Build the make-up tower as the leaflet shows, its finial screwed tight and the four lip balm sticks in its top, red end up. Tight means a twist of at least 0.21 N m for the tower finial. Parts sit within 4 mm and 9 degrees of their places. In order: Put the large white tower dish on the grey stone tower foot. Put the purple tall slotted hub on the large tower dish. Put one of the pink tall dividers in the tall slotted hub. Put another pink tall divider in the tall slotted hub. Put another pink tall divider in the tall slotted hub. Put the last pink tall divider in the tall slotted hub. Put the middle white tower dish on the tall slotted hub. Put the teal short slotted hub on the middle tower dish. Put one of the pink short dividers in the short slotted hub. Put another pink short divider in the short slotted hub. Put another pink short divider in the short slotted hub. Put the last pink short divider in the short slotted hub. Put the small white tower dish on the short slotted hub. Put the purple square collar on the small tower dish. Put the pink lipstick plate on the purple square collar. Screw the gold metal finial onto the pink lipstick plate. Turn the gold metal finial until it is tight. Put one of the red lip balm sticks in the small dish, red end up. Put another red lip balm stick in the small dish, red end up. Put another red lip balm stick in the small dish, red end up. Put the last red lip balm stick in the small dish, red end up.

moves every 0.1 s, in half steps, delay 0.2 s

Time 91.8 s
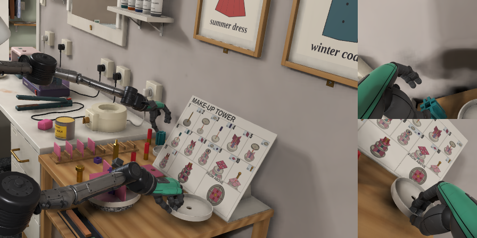C518 R510655527530594518579465550000t516541624i524554625m508554626r490540561l479540555e428608437 L499647673532592522441537429052t515487625i524420625m507420626r490460566l479461560e387591636

R441404526500528496500t502520492i498490496r500501498l500501498
R435408528500528498500r500501498
R429414530500528498500i498490496l500501499
R421422532500528498500
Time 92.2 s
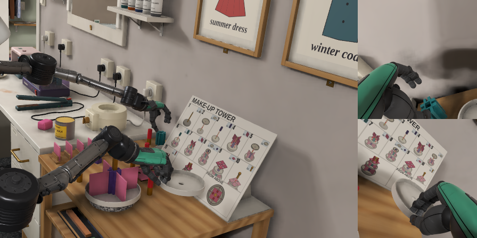C518 R500635532535593513586463535000t515541624i523554625m506554626r490541558l479540552e429607437 L499647673532592522441537429052t515487625i524420625m507420626r490460566l479461560e386591636

R413432535500528498500r499501499l500501499e542502571
R411442537500526498500e546484579
R425456532500522498500e542470573
R441468526500518498500e534468563
